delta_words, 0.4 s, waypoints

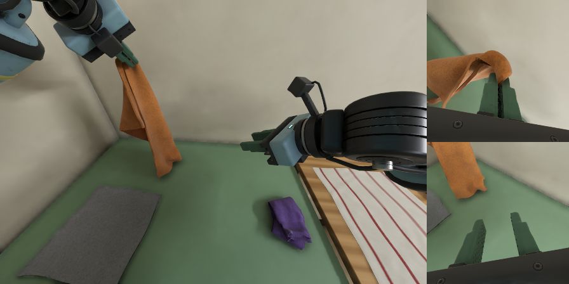R 94 213 275, -52 57 64, 72 -11 69, 36. L -207 57 407, 4 63 78, 82 -47 33, 3. Base. Head 0 38. Camera 1324, 0 62 79, 100 0 0

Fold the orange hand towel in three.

R left 33 up 19 away 32 tipaway 8 cw 10 tipleft 12 L right 77 up 66 away 18 tipaway 12 ccw 5 tipright 7 close 3 B500500500
